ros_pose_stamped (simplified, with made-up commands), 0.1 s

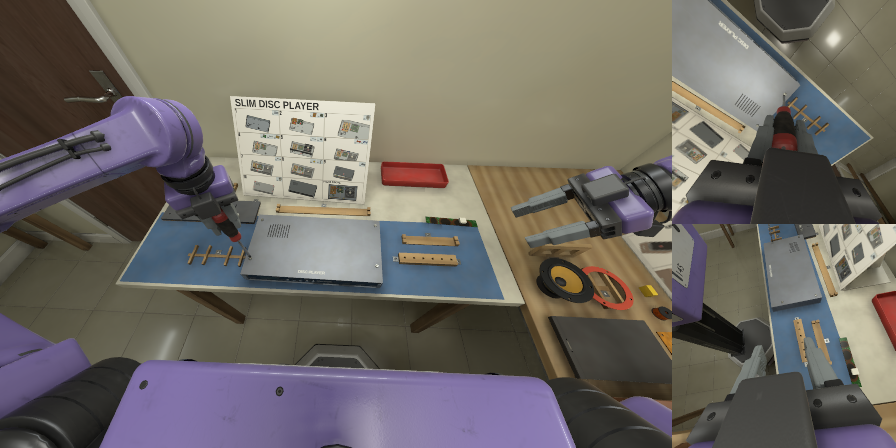R 362 -332 259, 2 70 -71, 100 -3 0, 55. L 376 240 209, 0 0 -100, -48 88 0, 30. Base. Head 2 55. Camera 122 3 590, 57 2 -82, 4 -100 0
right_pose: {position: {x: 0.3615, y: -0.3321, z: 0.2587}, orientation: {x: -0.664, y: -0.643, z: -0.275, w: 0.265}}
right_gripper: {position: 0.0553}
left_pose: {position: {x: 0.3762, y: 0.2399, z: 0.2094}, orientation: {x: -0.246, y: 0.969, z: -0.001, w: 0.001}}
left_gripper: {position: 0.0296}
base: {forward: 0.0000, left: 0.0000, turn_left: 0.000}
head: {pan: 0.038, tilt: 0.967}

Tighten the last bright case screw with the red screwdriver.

right_pose: {position: {x: 0.3615, y: -0.3325, z: 0.2585}, orientation: {x: -0.664, y: -0.643, z: -0.275, w: 0.265}}
left_pose: {position: {x: 0.3784, y: 0.2389, z: 0.2094}, orientation: {x: -0.584, y: 0.811, z: 0.000, w: 0.001}}
left_gripper: {position: 0.0208}
base: {forward: 0.0000, left: -0.0001, turn_left: 0.000}
